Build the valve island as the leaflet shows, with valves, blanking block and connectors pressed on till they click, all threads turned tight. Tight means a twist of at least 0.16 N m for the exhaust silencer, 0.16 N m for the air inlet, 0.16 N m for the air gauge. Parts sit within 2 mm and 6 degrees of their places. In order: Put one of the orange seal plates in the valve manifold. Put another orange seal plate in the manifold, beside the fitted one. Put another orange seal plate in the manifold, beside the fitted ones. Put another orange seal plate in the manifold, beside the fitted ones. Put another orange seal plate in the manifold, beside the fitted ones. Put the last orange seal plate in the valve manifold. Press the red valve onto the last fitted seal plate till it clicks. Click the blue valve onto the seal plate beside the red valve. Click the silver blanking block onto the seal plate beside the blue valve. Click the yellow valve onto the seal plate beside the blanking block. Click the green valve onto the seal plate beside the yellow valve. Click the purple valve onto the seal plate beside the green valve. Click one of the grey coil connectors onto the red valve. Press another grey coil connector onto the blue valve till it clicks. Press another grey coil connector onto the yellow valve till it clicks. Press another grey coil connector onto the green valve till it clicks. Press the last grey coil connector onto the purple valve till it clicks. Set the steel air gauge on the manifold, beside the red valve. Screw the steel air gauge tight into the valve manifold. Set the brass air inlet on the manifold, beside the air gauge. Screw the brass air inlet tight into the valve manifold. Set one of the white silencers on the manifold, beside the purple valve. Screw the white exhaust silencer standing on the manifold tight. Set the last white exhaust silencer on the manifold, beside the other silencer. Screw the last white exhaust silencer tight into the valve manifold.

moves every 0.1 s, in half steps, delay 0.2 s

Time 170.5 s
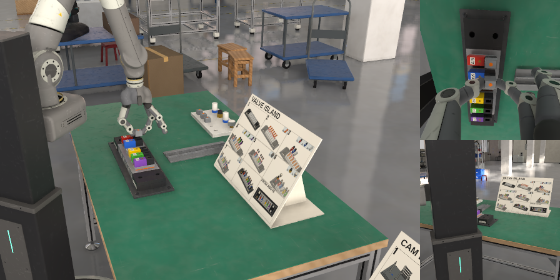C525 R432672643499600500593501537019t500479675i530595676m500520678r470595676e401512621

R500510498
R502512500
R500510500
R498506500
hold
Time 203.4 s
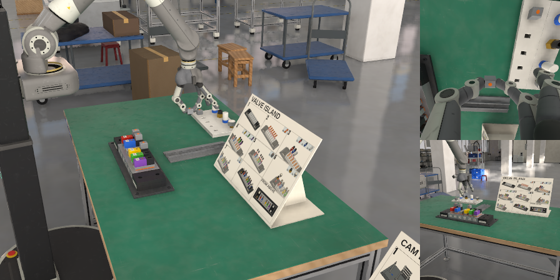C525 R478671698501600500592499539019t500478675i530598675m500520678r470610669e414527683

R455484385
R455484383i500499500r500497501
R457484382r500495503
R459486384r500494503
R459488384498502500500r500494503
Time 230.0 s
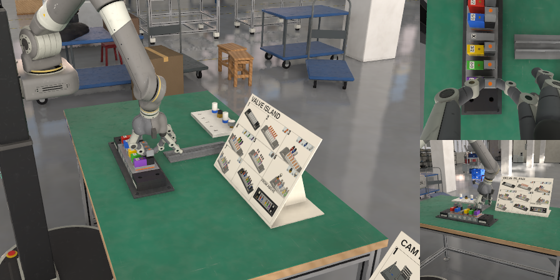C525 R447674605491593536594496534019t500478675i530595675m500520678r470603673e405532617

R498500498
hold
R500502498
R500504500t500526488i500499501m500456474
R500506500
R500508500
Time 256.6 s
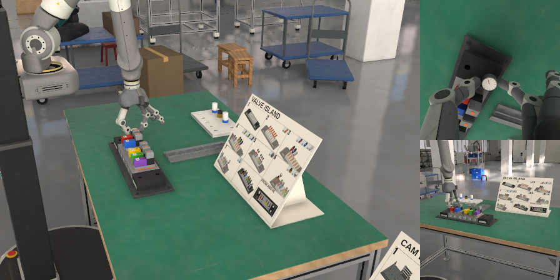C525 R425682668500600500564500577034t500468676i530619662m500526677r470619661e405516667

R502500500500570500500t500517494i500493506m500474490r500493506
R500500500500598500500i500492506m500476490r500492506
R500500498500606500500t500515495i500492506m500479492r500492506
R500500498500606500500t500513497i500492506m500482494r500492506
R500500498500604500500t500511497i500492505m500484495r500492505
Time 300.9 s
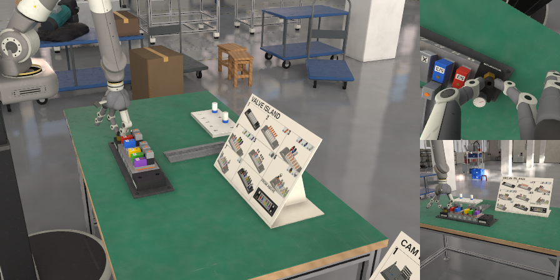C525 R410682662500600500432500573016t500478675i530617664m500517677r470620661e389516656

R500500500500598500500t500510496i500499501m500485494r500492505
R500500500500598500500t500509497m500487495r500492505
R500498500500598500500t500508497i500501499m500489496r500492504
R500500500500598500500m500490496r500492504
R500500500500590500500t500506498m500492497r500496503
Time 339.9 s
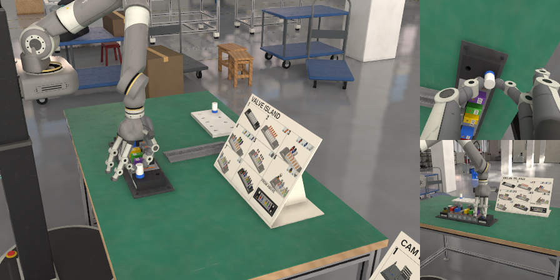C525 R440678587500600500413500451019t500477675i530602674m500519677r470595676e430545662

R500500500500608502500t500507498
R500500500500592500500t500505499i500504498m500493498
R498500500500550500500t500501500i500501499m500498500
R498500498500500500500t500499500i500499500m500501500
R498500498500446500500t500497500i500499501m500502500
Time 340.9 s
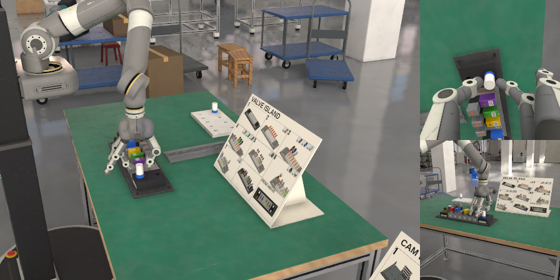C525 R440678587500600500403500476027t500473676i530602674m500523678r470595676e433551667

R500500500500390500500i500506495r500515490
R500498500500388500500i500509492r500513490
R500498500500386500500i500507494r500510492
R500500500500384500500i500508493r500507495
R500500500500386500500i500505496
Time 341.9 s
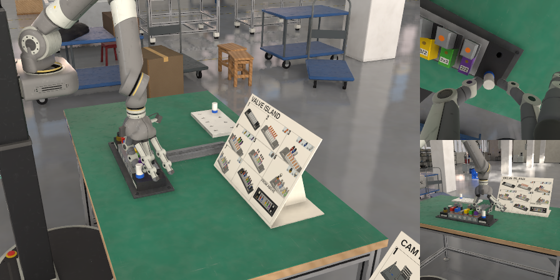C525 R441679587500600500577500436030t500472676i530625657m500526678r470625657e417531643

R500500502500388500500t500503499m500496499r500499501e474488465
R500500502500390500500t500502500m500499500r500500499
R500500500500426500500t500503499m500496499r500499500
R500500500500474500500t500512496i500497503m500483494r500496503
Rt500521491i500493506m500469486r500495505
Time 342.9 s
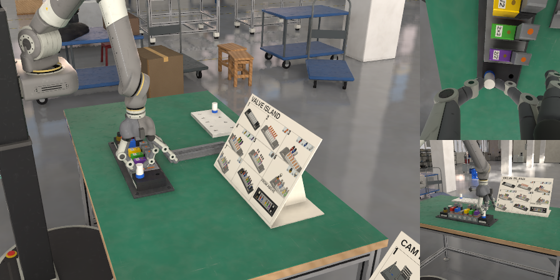C525 R440679587500600500592500540018t500477675i530615665m500518676r470615665e408527630

R500498500500518500500i500492505m500478491r500492505
R500498500500564500500i500492505r500492505
R500498500500600500500t500516494i500492505r500492505
R500498500500614500500t500515495i500494503m500479492r500492504
R500498500500616500500m500480492e535518548
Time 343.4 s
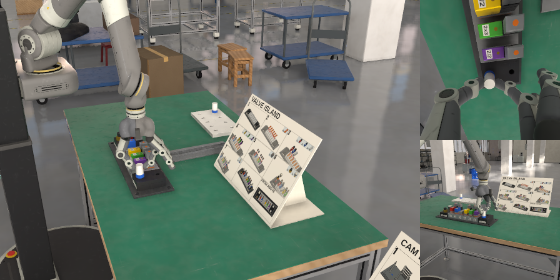C525 R440679587500600500600500508019t500477675i530603673m500519676r470603672e409527632

R500500500500616500500t500514495i500498501m500481492
R500500500500614500500t500513495i500497501m500482493r500497501
R500500500500614500500t500513496m500484494
R500500500500614500500t500512496
R500500500500614500500i500499500m500485494
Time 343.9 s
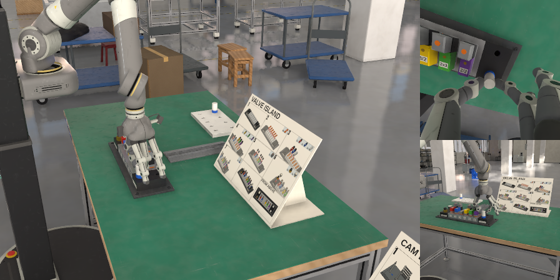C525 R440679587500600500551500414019t500477675i530596676m500519677r470595676e418532644

R500500500500614500500t500511496
R500500500498614502500m500486495
R500500500498614502500
R500500500500612500500m500487495
R500500498500610500500e529550543
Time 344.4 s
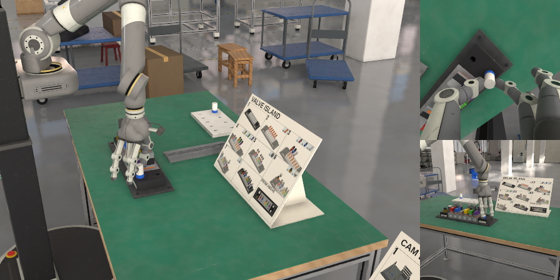C525 R440679587500600500455500411019t500476675i530595676m500519677r470594676e427540657

R500500498500608500500t500510497
R500500500498608500500
R500500498498608500500
R500500498500600500500t500508497m500489496
R498500498500562500500t500503499m500496499
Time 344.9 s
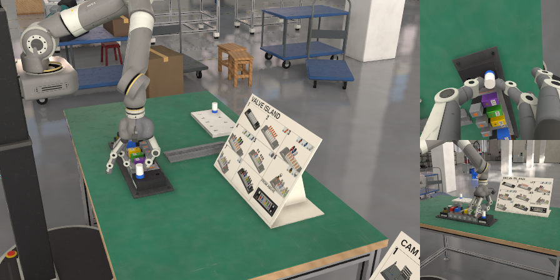C525 R440679588500600500400500507019t500477675i530595676m500520677r470594676e434553669

R498500498500518500500t500499500m500501500
R498500498500462500500t500498500m500502500
R498500498500416500500t500497500m500502500
R498500498500396500500
R500500498500394500500
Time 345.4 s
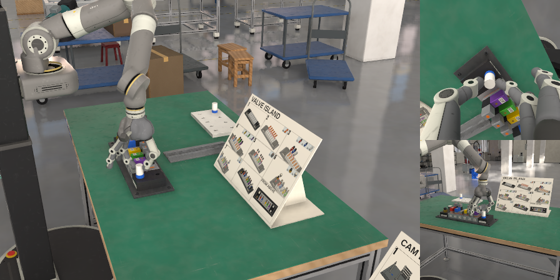C525 R440679588500600500403500524024t500475676i530595676m500522677r470594676e436558672

R500498498500394500500i500504498m500501500r500504498
R500498500500394500500i500510495m500501500r500510495
R500500500500396500500t500499500i500514492m500502500r500515492
R500500500500396500500i500516491r500519488
R502498500500396500500i500514491r500517489
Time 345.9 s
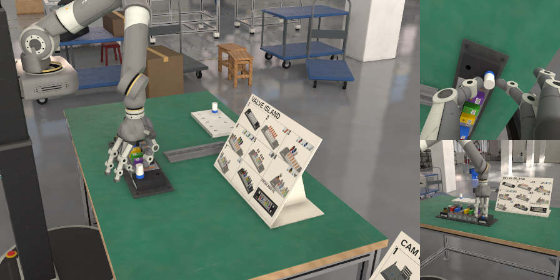C525 R440679587500600500423500436027t500473676i530599674m500523677r470598674e430545661

R502498500500396500500i500512492m500501500r500512492
R500500500500396500500i500510492r500508494e476474462
R500500500500396500500i500507494m500501501r500504496
R500500502500394502500i500505496
R500498502500396500500r500504496
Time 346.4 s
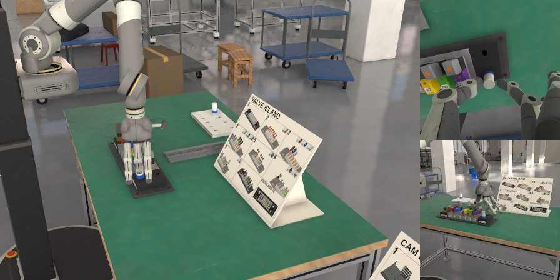C525 R440679587500600500524499403029t500472676i530621660m500525677r470622659e422535650

R502498502502396500500r500503497
R500500500500396500500r500503497
R500500500500396500500r500503497
R498500502500396502500r500503497
R500498500500396500500r500506494
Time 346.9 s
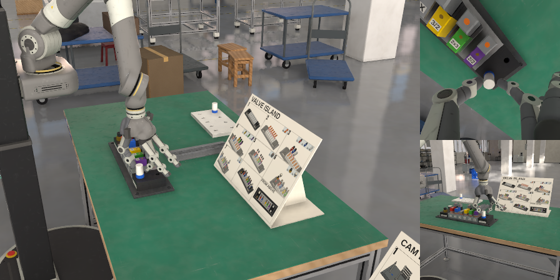C525 R440679587500600500595500470030t500472676i530625657m500526678r470619662e414529638

R500500502502402500500t500503500m500496500
R500500500500438500500t500505500m500494500
R500500500500478500500m500494500
Rt500505500m500494500
Rt500504499m500493498
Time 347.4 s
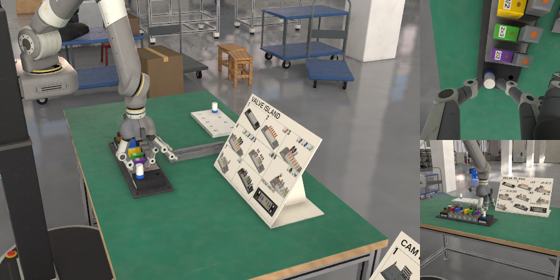C525 R440679587500600500588500547024t500475676i530625657m500522678r470619662e407526629

Rt500516494i500497503m500476489r500503498
Rt500526488i500493506m500462479r500499501
Rt500528487i500491508m500460477r500495504
Rt500529487i500492506m500459477r500492506
R500498502500522500500t500530486i500492506m500457475r500492506
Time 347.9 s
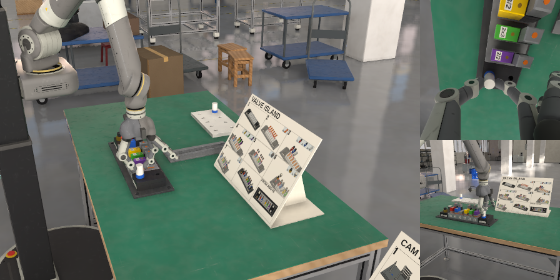C525 R440679587500600500588500547018t500477675i530620661m500519678r470619662e407527629

R500498500500566500500i500493505r500494504e521506530
R500498500500598500500r500494504
R500498500500608500500
R500498500500610500500t500529486i500501499r500495503
R500498500498610500500
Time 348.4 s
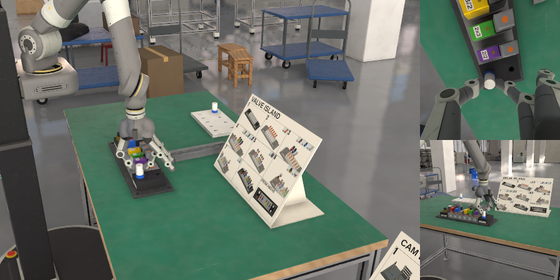C525 R440679587500600500600500494018t500478675i530606671m500519677r470608670e411528634

R500498500498610500500m500458476r500496502
R500498500500608500500r500496502
R502498500500608500500
R500498500500608500500r500496502
R500498500500608500500e535534550
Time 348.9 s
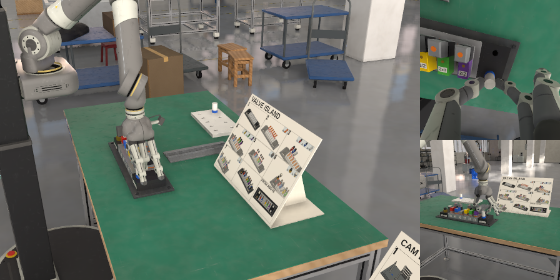C525 R440679587500600500543500410018t500478675i530603674m500519677r470602673e419532645

R500498500500608500500
R500498500500608500500r500497501
R500498500500610500500
R500498500500600500500
R500498500500582500500r500497501
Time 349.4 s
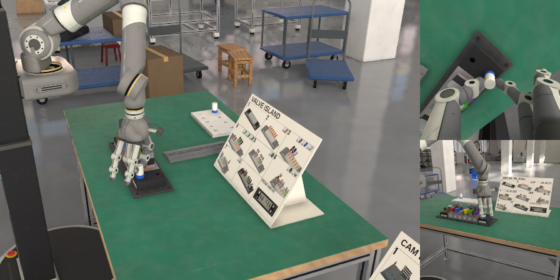C525 R440679587501600500443500418018t500478675i530603674m500519678r470598675e428542658

R500498498500572500500
R500498498500568500500
R500498498500566500500
R500498498500566500500
R500498498500554500500
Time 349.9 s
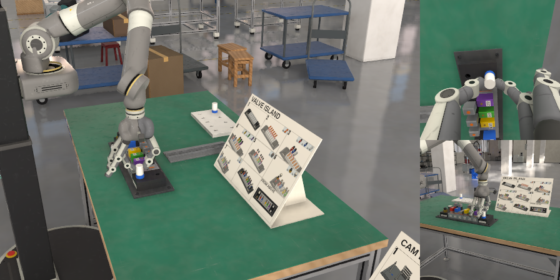C525 R440679588500600500402500481018t500478675i530603674m500519678r470595676e433551667

R500498498500528500500
hold
R498498498500502500500
hold
hold
Rt500516494i500503498m500474489
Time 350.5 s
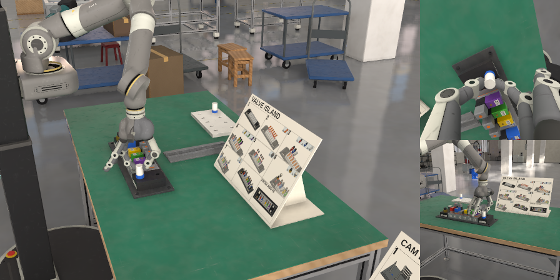C525 R440679588500600500401500511017t500478675i530603674m500519678r470594676e435555670

Rt500502499i500501500m500497499
Rt500499500m500501500
Rt500498500m500502500
Rt500497500i500501500m500503500
hold
R500500500t500498500i500502499m500503500r500504498
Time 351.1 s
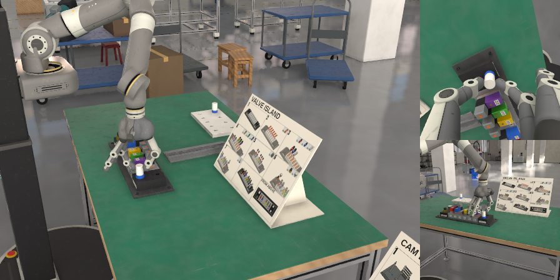C525 R440679588500600500401500512023t500475675i530603673m500522678r470594676e435555670

hold
R500496500i500509494r500513493
R500480500i500512491m500501500r500516491
R501462504500498500500t500496500i500509494m500504500r500516490
R508458517500486500500i500512490m500504500r500514491
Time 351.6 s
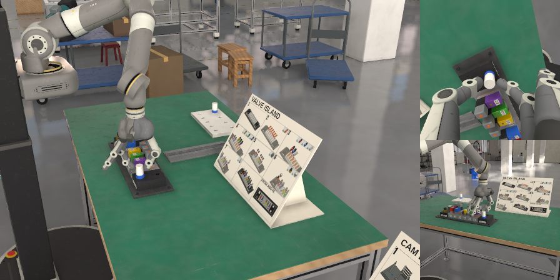C525 R440678587500600500401500512028t500473676i530608670m500525678r470603672e435555670

R517462531500472500500r500511492
R526464548500456500500i500508493r500508493
R534466562500442500500i500506495r500504496
R538470572500434502500r500503497
R537478578500432502500r500503497e466462542
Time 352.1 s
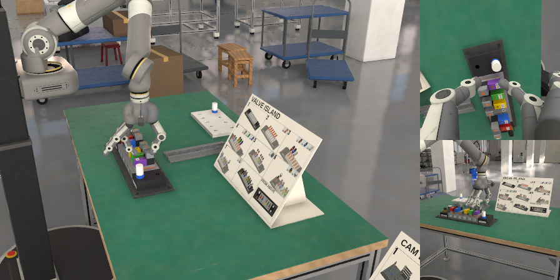C525 R443668594500600499400500491036t500469676i530620660m500529678r470620661e429545676

R536488582500432500500i500501499e465468540
R534494585502432500500r500503497
R534498585502432502500r500503497
R534502583500432500500
R534506585500432500500
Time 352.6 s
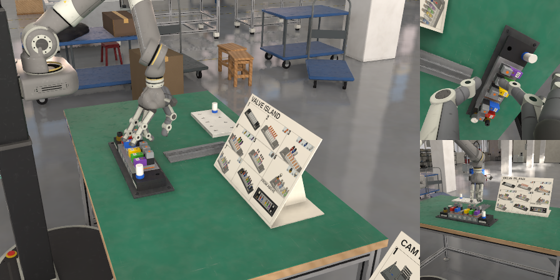C525 R453663616500600500427500432036t500469676i530624657m500529678r470617663e419534687

R533508587502432500500
R533508587502432500500r500506495
R532508583500434500500
R532508585500434500500
R533508587502432500500r500505496
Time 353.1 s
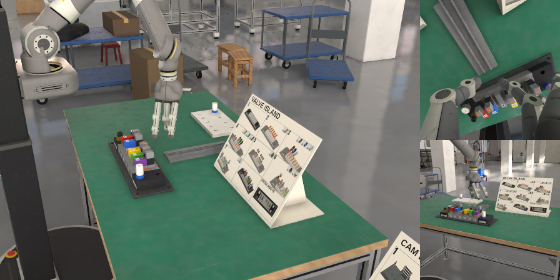C525 R463665642500600500491500400036t500469676i530625657m500529678r470617664e412529693

R532506585502432500500r500505496
R532504583500434500500r500505496
R532506585500434500500r500504496
R532506585500432500500
R534506585502432500500
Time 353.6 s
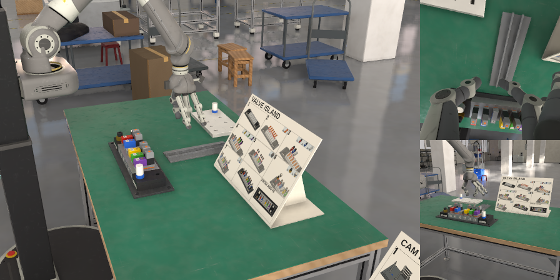C525 R472667663500600500549500413036t500469676i530625657m500529678r470622660e409528697

R534506585502434500500e505514515
R532506585500434500500
R531506588500432500500
R532506585502432500500
R534508583502434500500
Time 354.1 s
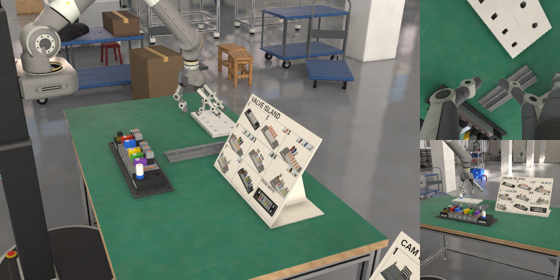C525 R481668687500600500592500461036t500469676i530625657m500529678r470624657e410532702

R534508585502434500500
R533510587500434500500
R532508585500434500500
R532508585502432500500
R532506585502432500500
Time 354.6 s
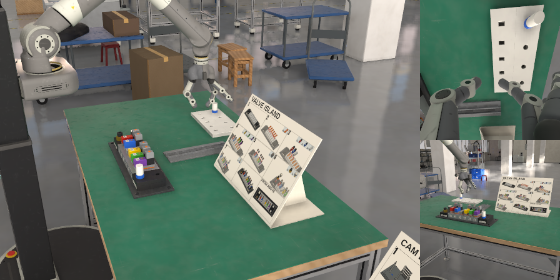C525 R491671714499600499595501532036t500469676i530625657m500529678r470624657e415538705

R532504583502434498500
R532502583502436498500
R531500581502436500500
R527500572502442500500
R523500561502452500500
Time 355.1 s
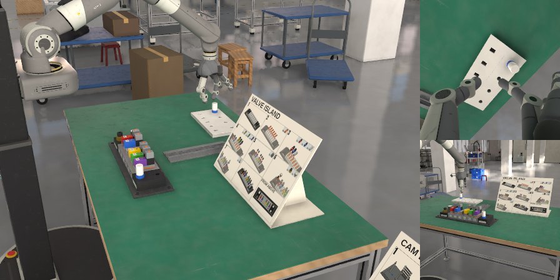C525 R500672737500600500556500583036t500469676i530625657m500529678r470624657e420550708

R518504547500464498500
R514510536500472498500
R508520519502484500500
R503522505
R500514500
